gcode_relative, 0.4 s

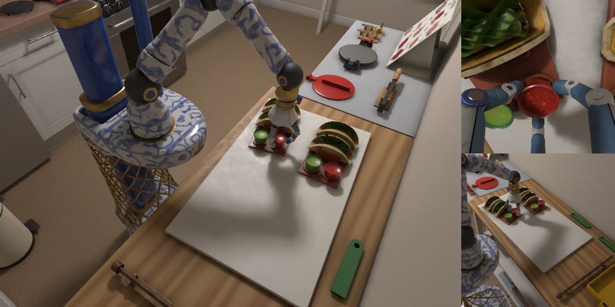R 460 193 57, 0 0 -100, 81 -59 0, 44, tips 0 -30 146, 27 15 146, -26 15 146. Base. Camera 715 -507 785, -36 56 -74, 84 55 1

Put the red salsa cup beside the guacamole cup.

G91 G1 X1.3 Y-0.2 Z-0.8 A0.0 B0.0 C0.0 S46.5
M100 (thumb) 0.0 -7.5 1.7
M100 (index) 8.0 5.3 2.2
M100 (middle) -7.4 4.2 2.2
